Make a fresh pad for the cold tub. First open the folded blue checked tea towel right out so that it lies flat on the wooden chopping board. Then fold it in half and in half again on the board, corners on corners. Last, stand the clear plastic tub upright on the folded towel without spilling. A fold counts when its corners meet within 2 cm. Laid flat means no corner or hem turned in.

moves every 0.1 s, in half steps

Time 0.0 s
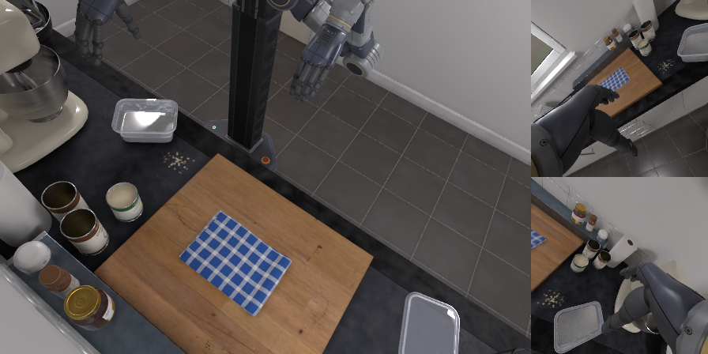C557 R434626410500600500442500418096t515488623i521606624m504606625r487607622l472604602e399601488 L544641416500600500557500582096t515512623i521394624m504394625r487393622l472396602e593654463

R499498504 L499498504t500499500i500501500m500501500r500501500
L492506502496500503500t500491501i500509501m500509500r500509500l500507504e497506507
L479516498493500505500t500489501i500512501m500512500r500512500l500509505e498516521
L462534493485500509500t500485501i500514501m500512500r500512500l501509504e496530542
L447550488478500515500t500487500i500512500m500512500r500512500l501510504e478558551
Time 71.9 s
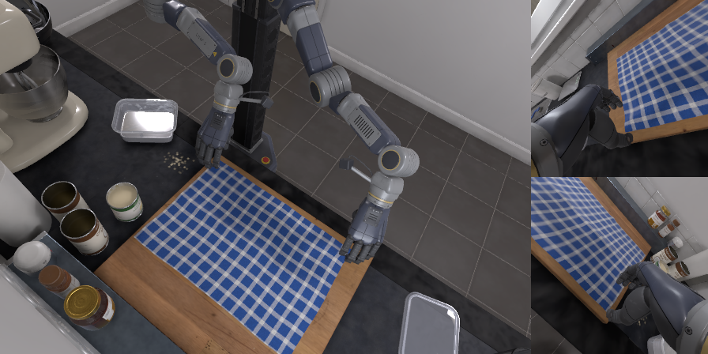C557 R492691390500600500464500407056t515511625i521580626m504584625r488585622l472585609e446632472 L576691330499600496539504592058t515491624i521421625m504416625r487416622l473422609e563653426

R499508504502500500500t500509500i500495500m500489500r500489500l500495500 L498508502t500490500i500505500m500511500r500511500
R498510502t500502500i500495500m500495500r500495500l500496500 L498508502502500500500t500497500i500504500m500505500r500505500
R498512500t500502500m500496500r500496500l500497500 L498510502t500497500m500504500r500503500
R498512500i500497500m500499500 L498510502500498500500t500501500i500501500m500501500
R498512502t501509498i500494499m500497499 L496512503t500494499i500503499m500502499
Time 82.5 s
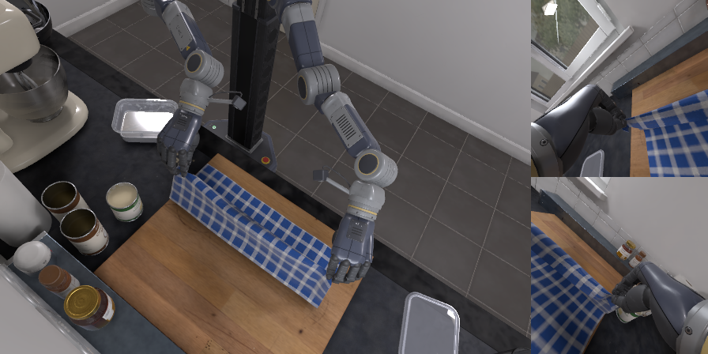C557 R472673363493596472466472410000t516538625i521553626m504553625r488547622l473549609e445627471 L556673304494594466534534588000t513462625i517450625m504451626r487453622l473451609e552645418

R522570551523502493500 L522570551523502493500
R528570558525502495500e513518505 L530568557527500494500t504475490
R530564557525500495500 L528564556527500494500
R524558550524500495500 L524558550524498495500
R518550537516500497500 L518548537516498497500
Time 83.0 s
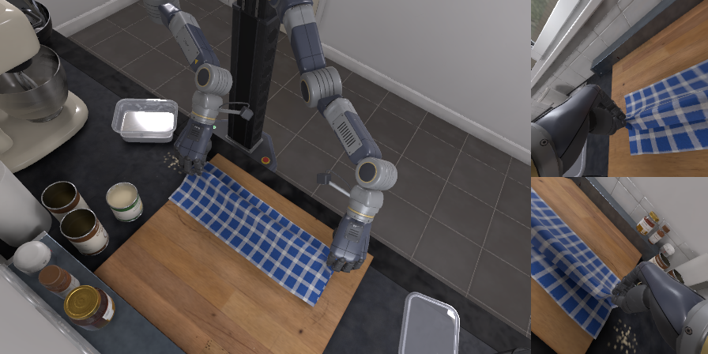C557 R479690376498600492464492407000t516538625i521553626m504553625r488547622l473549609e447633472 L563690317498599486536513592000t512461625i517449625m504455624r487453622l473451609e555650422

R511540526510500498500 L511538524507500496500
R506532517505500497500 L507530517504500497500
R505526513504500497500 L505524513504500497500
R502514510 L502514510502500498500
R502504508502498500500
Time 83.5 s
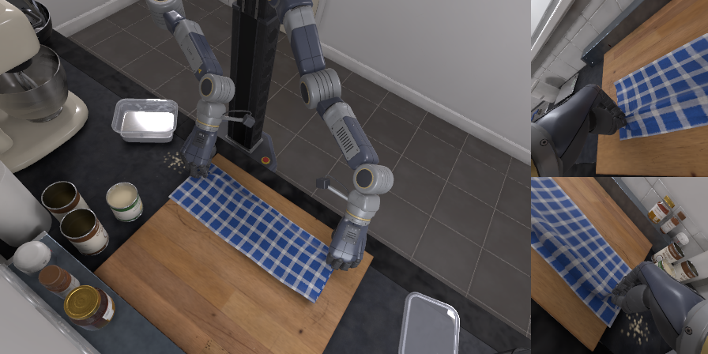C557 R482700381500600500464500407000t516539625i521553626m504553625r488547622l473549609e449637473 L566700322501600493536506593000t514460625i517447626m505457623r487453622l473451609e556652423

L499498506
R499496504500500500500
hold
hold
R503500504496500499500 L502498500496500499500
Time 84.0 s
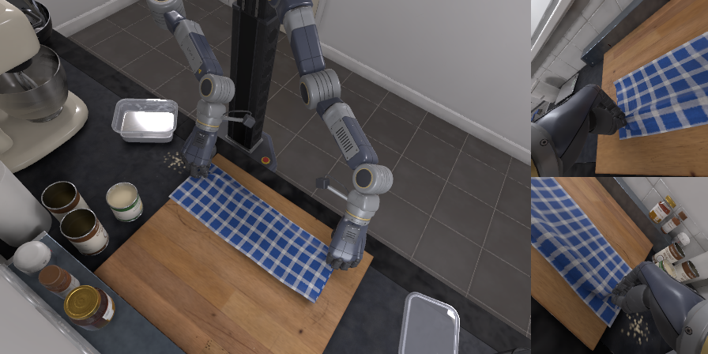C557 R482700381500600500464500407000t516539625i521553626m504553625r488547622l473549609e449637473 L566700322501600493536506593000t514460625i517447626m505457623r487453622l473451609e556653423

R508502500494500499500 L505500495494500499500
R508502500494500499500 L505500495494500499500
R508500500494500499500 L505498495493500497500
R504500501496500499500 L502500502496500499500
hold
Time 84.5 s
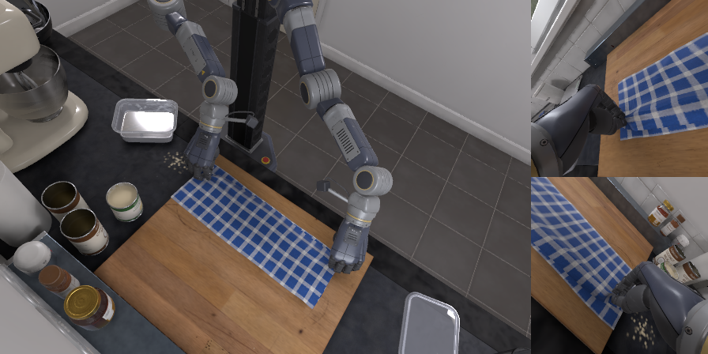C557 R484701380501600496464496407000t516539625i521553626m504553625r488547622l473549609e450638473 L567701320502599488536510593000t514460625i517447626m505457623r487453622l473451609e556653423

L499496504
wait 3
Rt502523491m500493497 Lt503477491r500499500
Rt501515494i500493497m500499498r499505500l499505500 Lt502486494i504509497m500495501r500494501l499495501
Rt500498499i500506500m500509500r500510500l497515501 Lt501503498i503498499m499483502r499487501l498488501
Rt499487499i500515499m500515500r500518500l499522500 Lt500515499i503490499m499478503r500479500l499481500
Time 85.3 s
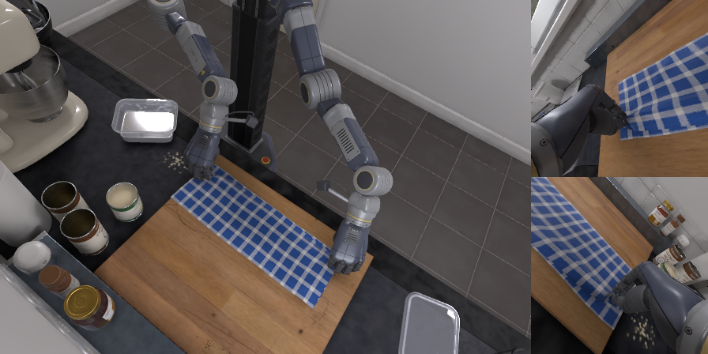C557 R484701380501600495464496407000t516539625i521553626m504554625r487549622l473551609e450638473 L567701319502599488536510593000t516461625i519448626m505455623r487450622l472449610e556652423

Rt499484500m500515500 Lt499516500i501482499m500479502r500484499l500482500
Ri500513499m500509500r501509499 Li501482499r501490499l501489499
Rt500494500i500506500r500507500l501504499 Lt500506500i501490500r501495500l501494499
Ri500502500 Lt500501500i500498500
hold
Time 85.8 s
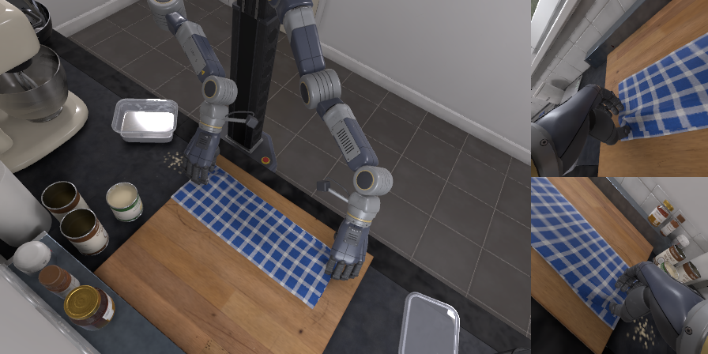C557 R484701380501600495464496407030t515524624i521570625m504569625r488567621l472571609e450638473 L567701319502599488536510593031t515476624i521429625m504431626r488431622l472429609e556652423

hold
hold
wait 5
R499494506 L499494506
R500482510 L504482509
R499468516 L506470511500498500500
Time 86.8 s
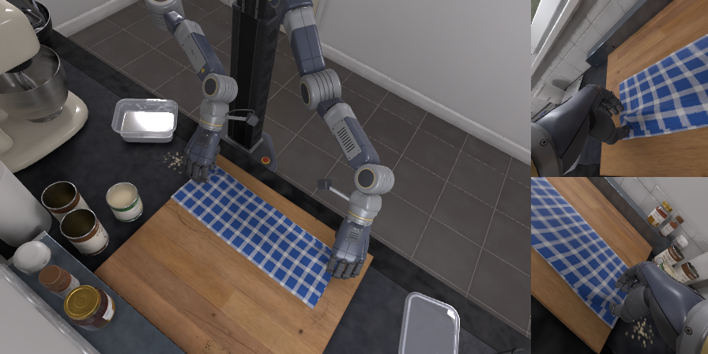C557 R484699380501600495464496407030t515524624i521569625m504569625r488569622l472572609e449637473 L568699320502599488536510593030t515476624i521431625m504431626r488430622l472428609e556653423

R495456526500498500500 L504468509500490500500
R486448533500496502500e444478497 L497476507500482502500
R474438544500492502500e426472499 L493484504500474502500
R466430552500490502500 L490488500502468502500
R459428559501488504500 L490492500502464502500
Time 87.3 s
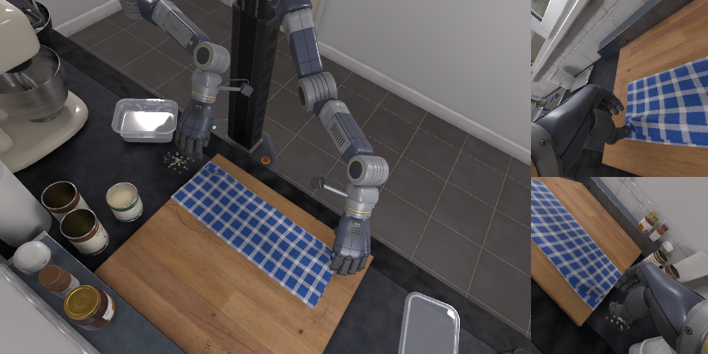C557 R480685389500600495469495405030t515524624i521569625m504569625r488570622l472572609e430632473 L568695320503599490517510598030t515476624i521431625m504431626r488430622l472428609e555657426

R456432564501488504500 L489490498500464502500e495508503
R452440567500490502500 L492492500501464504500e494502499
R449450569500490500500 L492492500501464504500
R444458575498490500500e416484539 L489490498500464502500
R440464577498492500500 L489490498500464502500
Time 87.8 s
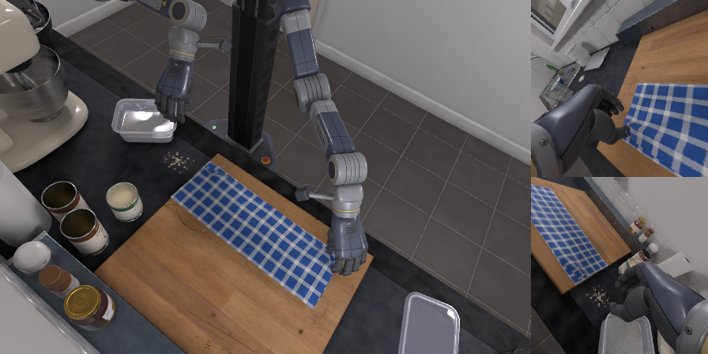C557 R466670407499600493479493403030t515524624i521569625m504569625r488570622l472572609e407627481 L565693319504600492483509598030t515476624i521431625m504431626r488430622l472428609e552659426

R438464578498492500500 L489490498500464502500
R440464577500490500500e426492558 L489492498503464504500
R442464577500490500500e429486563 L491492498503464504500
R442464575498492500500 L492492500502464502500
R443466573498492500500 L490492500500464502500
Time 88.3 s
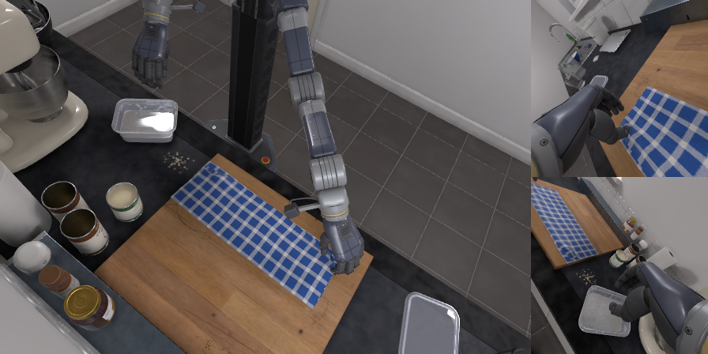C557 R448660429499600490487490401030t515524624i521569625m504569625r488570622l472572609e386624498 L563691318504600495448506585030t515476624i521431625m504431626r488430622l472428609e547655422

R448468566500492500500 L490492500500464502500
R461476551500494500500e464494554 L492490500502466502500
R474484534500496500500 L492492500502470502500
R489492516 L496496501500482502500
R497496507
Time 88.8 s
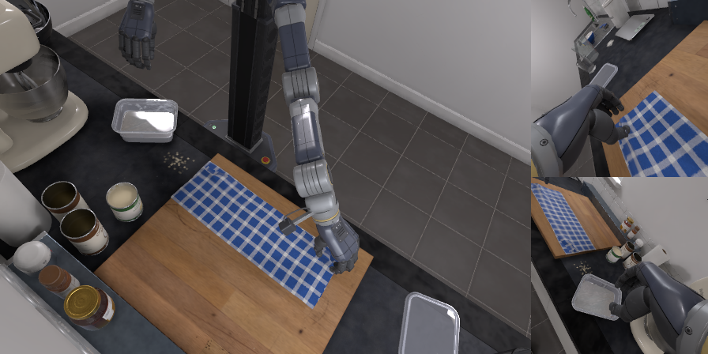C557 R441656438499599490491490401030t515524624i521569625m504569625r488570622l472572609e378624511 L561690317503600497429504570030t515476624i521431625m504431626r488430622l472428609e542648417

L501498504
hold
hold
hold
R498500502
R498500500
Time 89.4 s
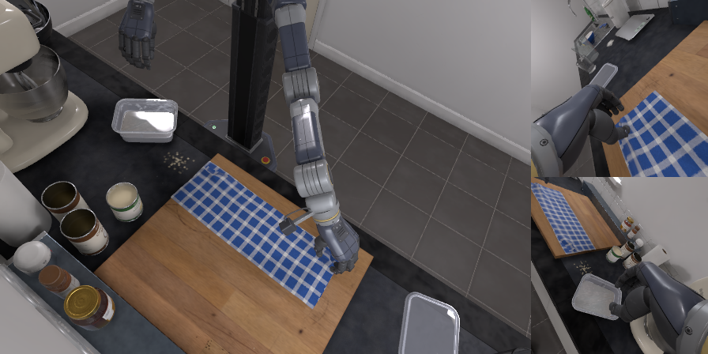C557 R441656438499600490491490401030t515524624i521569625m504569625r488570622l472572609e378624511 L561690317503600497429504571030t515476624i521431625m504431626r488430622l472428609e542648417

hold
hold
hold
R510506490500502500500 L503498505500514500500
R523514473500504500500 L506496509500530500500
